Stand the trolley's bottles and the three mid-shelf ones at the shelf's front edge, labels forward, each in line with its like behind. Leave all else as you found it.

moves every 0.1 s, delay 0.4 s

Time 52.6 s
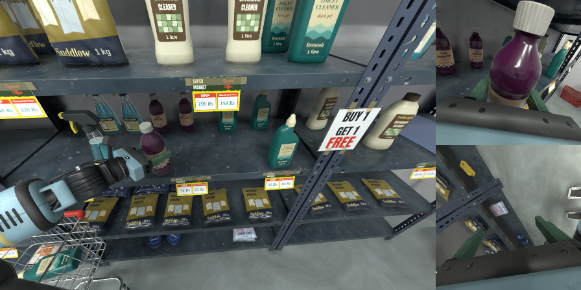C539 R589680261489585552474548416110e584608160 L455586358562515577577504436066e366575262 E510539

L516507509498510501500
L514507507498510501500
L512509506498510501500
L510510504498508501500
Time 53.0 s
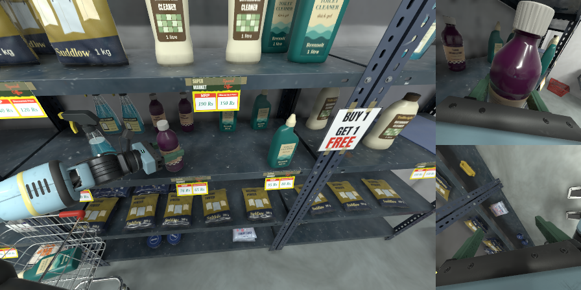C539 R589680261489585552474548416110e584608160 L465589363575517564565503424066e370567275 E510539

L506510502499506501500
L503509500499504501500
L501507500
hold
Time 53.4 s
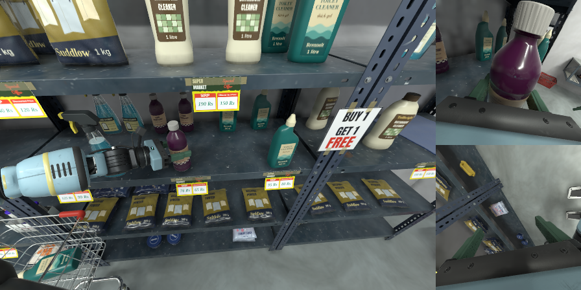C539 R589680261489585552474548416110e584608160 L471593367583519552553501415066e375557286 E510539

hold
hold
L500502499
L500502499500500500525
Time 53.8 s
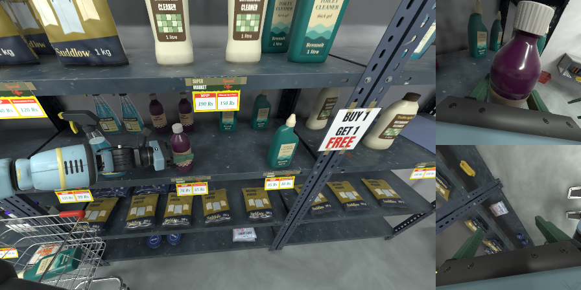C539 R589680261489585552474548416110e584608160 L473596368586521546547500412066e378555289 E510539

hold
hold
hold
L499500499
L494500497499500499500
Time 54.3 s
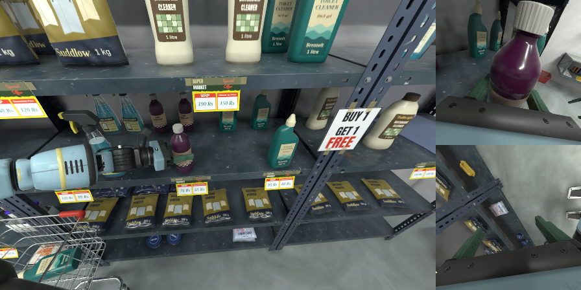C539 R589680261489585552474548416110e584608160 L473596367586521546547501412072e378555289 E510539

L488500494499499499500
L481500490498496499500
L477500489496493499500
L477501489494490498500
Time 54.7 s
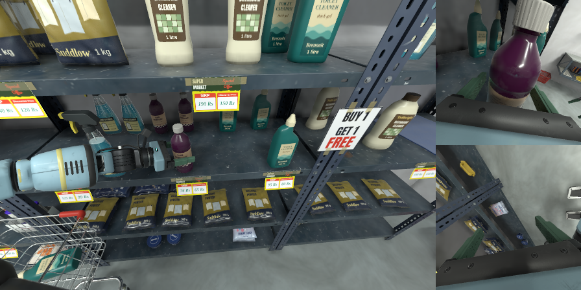C539 R589680261489585552474548416110e584608160 L473596367586521546547501412091e378556289 E510539

L480503491493488497500
L484504493494488497500
L488503494494490497500
L489503494495492498500
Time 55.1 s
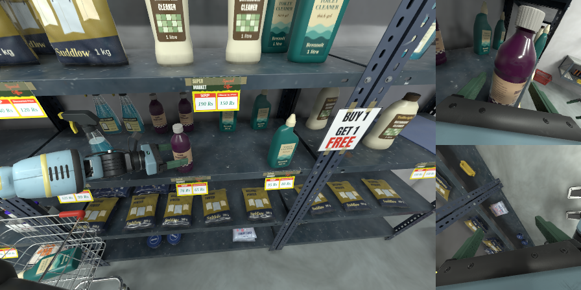C539 R589680261489585552474548416110e584608160 L466597363584521550552497415091e372556283 E510539

L489502494495492498500
L488503494495491498500
L486504493495490498500
L484504492494490498519
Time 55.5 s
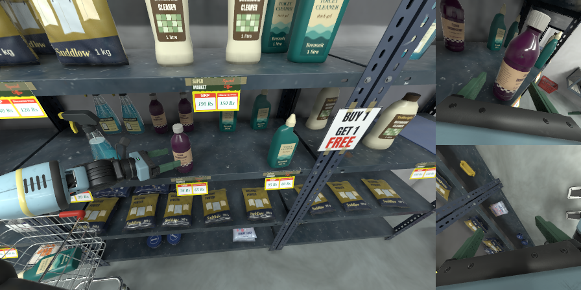C539 R589680261489585552474548416110e584608160 L459598360575524561565486425091e367562273 E510539

L480505489493488497500e494510476
L476506486493487497500e493507473
L473507484492486497500
L470507482492486497500
